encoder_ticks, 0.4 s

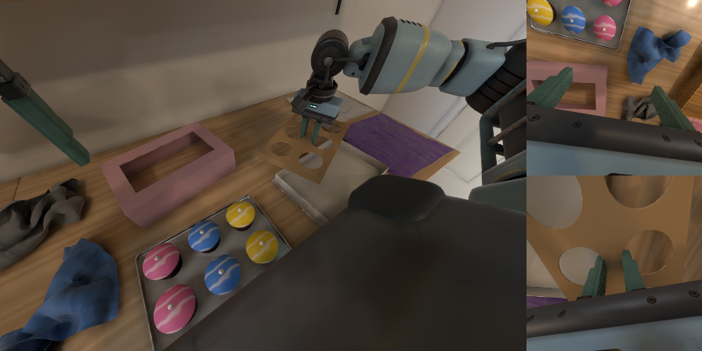R joints 146 71 -111 111 -82 89 -76, 461 -394 75, 1 1 -100, 92 40 1, 22. L joints 153 28 -87 101 122 -102 77, 421 99 271, 0 0 -100, 0 100 0, 110. Torso joints 361. Base. Head -35 50. Camera 193 -44 398, 53 -37 -77, -57 -82 0
3705,2862,782,3306,1116,3063,1184,22,3788,2370,1063,3198,3441,888,2926,110,361,0,0,2048,1650,2617

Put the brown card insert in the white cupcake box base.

3719,2962,803,3437,1106,3103,1340,20,3788,2370,1063,3198,3441,888,2926,110,361,0,0,2048,1650,2617
